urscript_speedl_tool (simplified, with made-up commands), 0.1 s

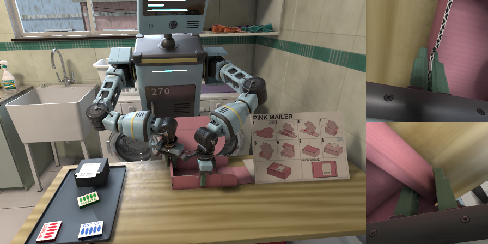R -65 614 906, 2 98 18, -91 -6 41, 21. L 71 630 793, -5 100 -3, -8 2 100, 2. Base. Camera 1440, -1 40 91, 100 2 0

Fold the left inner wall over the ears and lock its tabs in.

right: speedl(in_tool([-0.001, -0.002, 0.000, -0.19, 0.09, -0.72]), a=5)
right: rq_move(213)
left: speedl(in_tool([0.000, 0.000, 0.000, 0.00, 0.00, 0.00]), a=5)
left: rq_move(255)
set_base([0.000, 0.000, 0.00])
